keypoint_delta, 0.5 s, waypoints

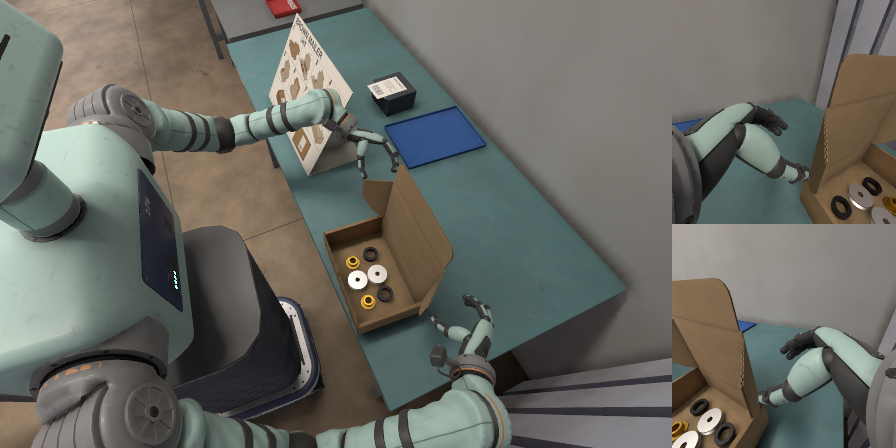R 201 610 161, -30 64 71, 89 -8 45, 61, tips 13 3 105, 18 75 106, 3 76 105. L 87 610 495, 21 64 -74, -98 8 -20, 60, tips 13 -3 105, 18 -75 105, 3 -76 105. Base. Camera 1589, -2 87 50, 100 3 0

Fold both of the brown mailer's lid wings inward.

R506532490502458537502474515t501501500i500500500m500500500 L499531511515460469518476491t500500500i500500500m500500500 B500500500
